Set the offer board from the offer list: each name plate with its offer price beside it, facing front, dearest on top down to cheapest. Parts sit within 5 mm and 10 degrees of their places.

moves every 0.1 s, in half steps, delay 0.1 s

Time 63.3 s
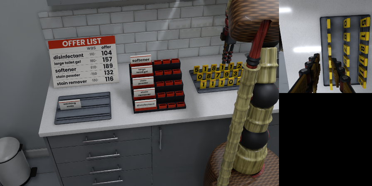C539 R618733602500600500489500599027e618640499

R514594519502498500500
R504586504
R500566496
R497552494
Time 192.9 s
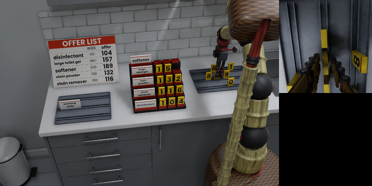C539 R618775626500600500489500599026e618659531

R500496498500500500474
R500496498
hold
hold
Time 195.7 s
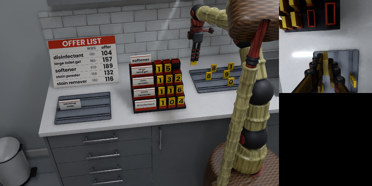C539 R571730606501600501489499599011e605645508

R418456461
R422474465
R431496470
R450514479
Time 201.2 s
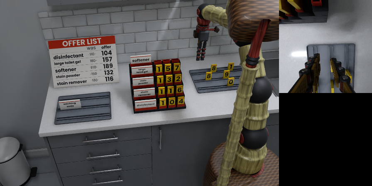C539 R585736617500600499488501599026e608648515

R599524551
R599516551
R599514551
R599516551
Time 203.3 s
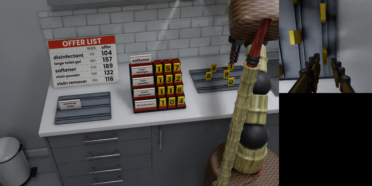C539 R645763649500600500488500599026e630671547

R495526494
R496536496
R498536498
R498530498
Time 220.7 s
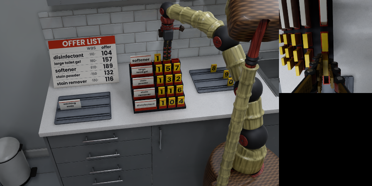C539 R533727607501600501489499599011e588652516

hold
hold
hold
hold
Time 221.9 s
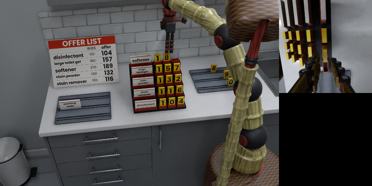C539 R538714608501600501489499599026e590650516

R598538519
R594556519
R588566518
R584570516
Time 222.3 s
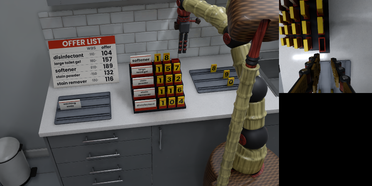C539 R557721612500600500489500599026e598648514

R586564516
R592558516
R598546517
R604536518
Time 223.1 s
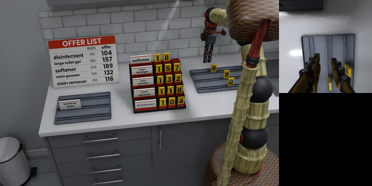C539 R597742620500600500489500599026e611650518

R602530519
R598536519
R586542516
R572546513
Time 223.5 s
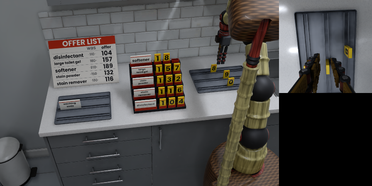C539 R619749625499600500489500599026e619652523

R551546507
R532542503
R516532499
R506520497
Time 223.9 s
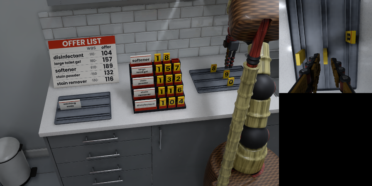C539 R631760627499600500489500599026e623656528

R500510498
hold
hold
hold
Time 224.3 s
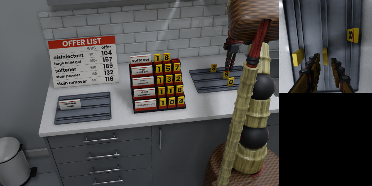C539 R632763627500600500489500599026e624657529

hold
hold
R498498496
R495496494
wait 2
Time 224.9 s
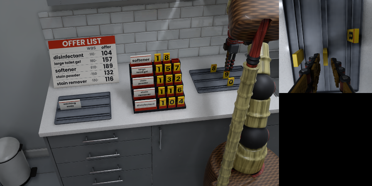C539 R632763627500600500489500599026e624657528

hold
R500506498
R500514498500502500500
R498528498
R498536498
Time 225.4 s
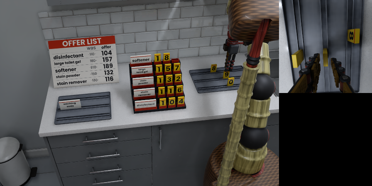C539 R632765627500600500489500599026e624657529

R500538496
R500528496
R500518496
R500510496
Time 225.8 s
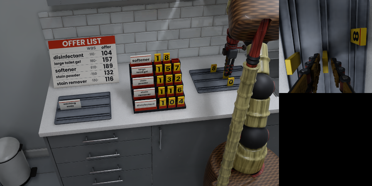C539 R632773627500600500490500599026e624660531

hold
R498498498
R498496498500500500474
hold
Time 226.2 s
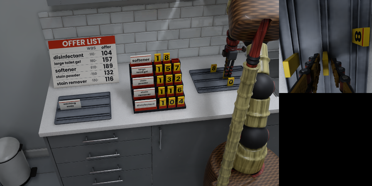C539 R632775627500600500490500599026e624660532

hold
Re499496508
hold
hold
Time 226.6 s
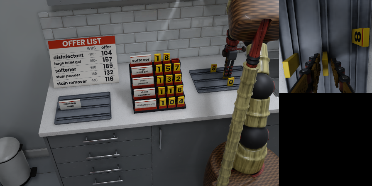C539 R632775627500600500490500599023e624660532

hold
hold
hold
hold
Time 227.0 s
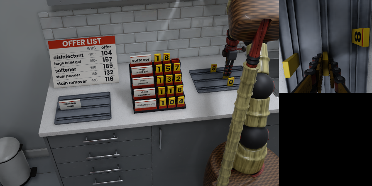C539 R632775627500600500490500599012e624660532

hold
R500486498
R500474496
R498452496
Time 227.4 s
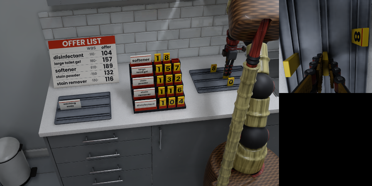C539 R632774627500600500490500599011e624660532

R489436493
R467422491
R442420485
R424424481500500500500
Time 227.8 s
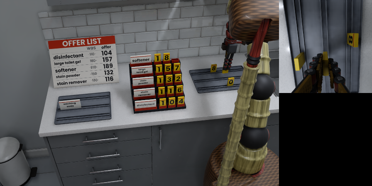C539 R627760626500600500490500599011e622656528

R414432478
R410440478
R405448477
R403454475
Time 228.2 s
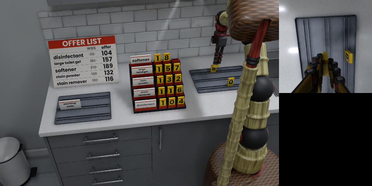C539 R609747622501600501490500599011e616651521

R401458475
R401456475
R403450477
R409440476
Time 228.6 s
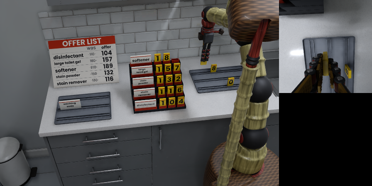C539 R588738618501600501490500599011e609648516

R416434478500498502500
R422426479
R424424481
R422428481
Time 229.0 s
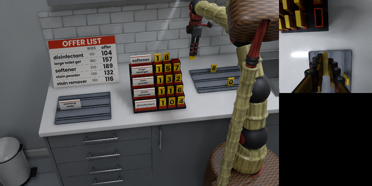C539 R570724613501600501489499599011e604647513

R422440481
R424460481
R430480482
R447502487
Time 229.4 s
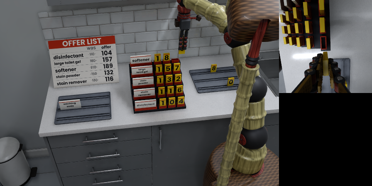C539 R553714610501600501489499599011e598647513

R463514489
R481518494
R496514496
hold
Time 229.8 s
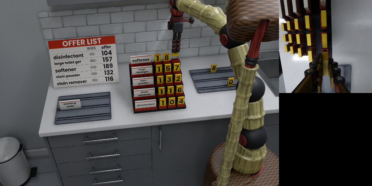C539 R546717608501600501489499599011e594648514

hold
hold
hold
hold
hold
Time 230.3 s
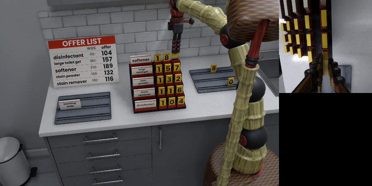C539 R546717608500600501489499599011e594648514

R504498500
R508498501
hold
hold
hold
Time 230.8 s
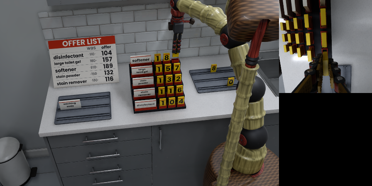C539 R546718609500600501489499599011e594648514

R502506496
R502518496
R502522498
R502520498
R502518498
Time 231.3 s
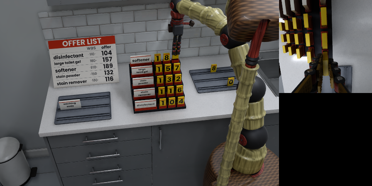C539 R546721608500600501489499599011e594648514

R502518500
R504518500
R504516498
R504508498
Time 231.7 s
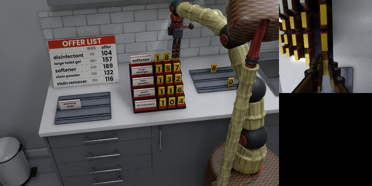C539 R546726608500600501489499599011e594649514

hold
hold
R502500500498500500515
hold
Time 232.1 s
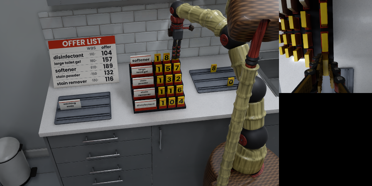C539 R546727608500600501489499599011e594649514

R502500500500500500500
hold
hold
hold
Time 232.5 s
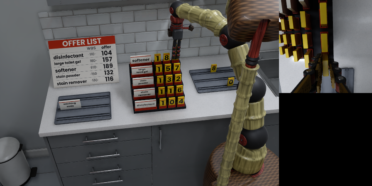C539 R546727608501600500489500599017e594649514

hold
hold
R504490498
R504482498
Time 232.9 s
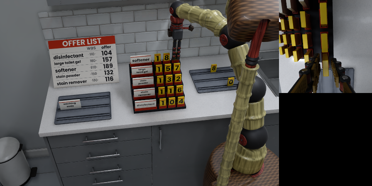C539 R546727608500600501489500599026e594649514

R504464498
R506444497
R517430488
R537426470
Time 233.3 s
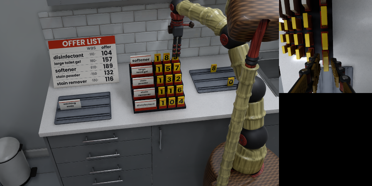C539 R546721608500600501489499599026e594648514

R562440452
R579464438
R586486432500500500540
R588496432500500498540
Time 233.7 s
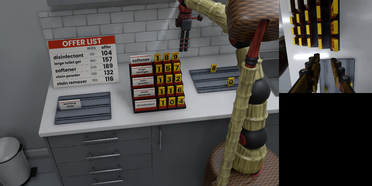C539 R557709599500600501489499599026e602642503

R588500432498500498540
R584500434498500498540
R579504438498500498540
R569512445498500498540
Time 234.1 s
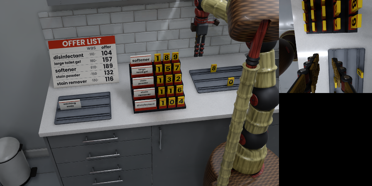C539 R575709585500600501489499599034e611637485

R552522457498500498537
R537530470
R521530484
R511522493500500500500
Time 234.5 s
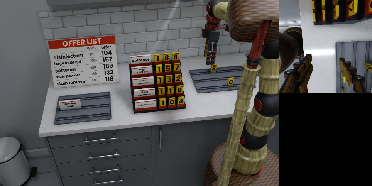C539 R587714575500600501489499599069e616636475

R506510497
hold
hold
hold
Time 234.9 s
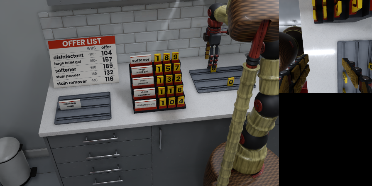C539 R588717575500600501489499599079e616636474

hold
hold
R500498498
hold
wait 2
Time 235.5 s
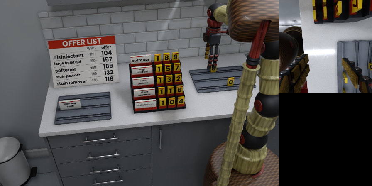C539 R588717575500600501489499599079e616636474

hold
hold
hold
hold
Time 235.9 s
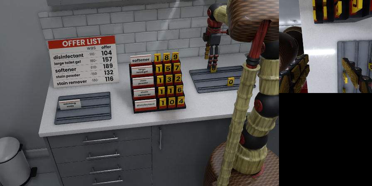C539 R588717575500600501489499599079e616636474

hold
hold
hold
hold
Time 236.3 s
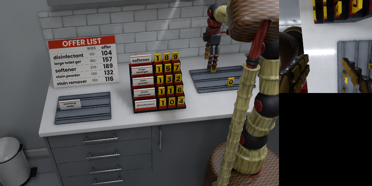C539 R588717575500600501489499599079e616636474

done
